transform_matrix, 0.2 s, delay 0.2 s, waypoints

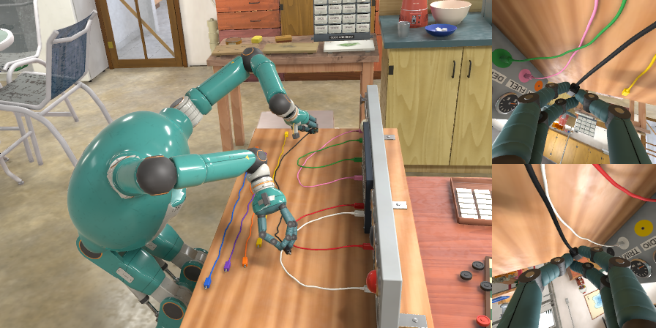R 569 -351 911, 42 -59 -69, 91 29 30, 0, tips 0 -10 145, 12 14 147, -12 0 143. L 540 332 918, 32 66 -68, -95 17 -28, 0, tips 0 10 144, 12 -13 147, -12 0 143. Base. Camera 800 -1381 1717, -25 84 -47, 97 24 -8
right matrix: -0.021 0.908 0.419 0.569 0.749 0.292 -0.594 -0.351 -0.662 0.302 -0.686 0.911; gripper: 0.000; thumb: 0.000 -0.010 0.145; index: 0.012 0.014 0.147; middle: -0.012 0.000 0.143
left matrix: 0.070 -0.946 0.316 0.540 -0.730 0.168 0.663 0.332 -0.680 -0.277 -0.679 0.918; gripper: 0.000; thumb: 0.000 0.010 0.144; index: 0.012 -0.013 0.147; middle: -0.012 0.000 0.143
base: 0.000 0.000 0.000

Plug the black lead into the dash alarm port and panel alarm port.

right matrix: -0.207 0.804 0.557 0.609 0.715 0.513 -0.475 -0.396 -0.668 0.300 -0.681 0.914; thumb: 0.000 -0.002 0.142; index: 0.012 0.001 0.142
left matrix: -0.117 -0.871 0.476 0.574 -0.727 0.402 0.557 0.242 -0.677 -0.281 -0.681 0.921; thumb: 0.000 0.004 0.142; index: 0.012 0.000 0.142
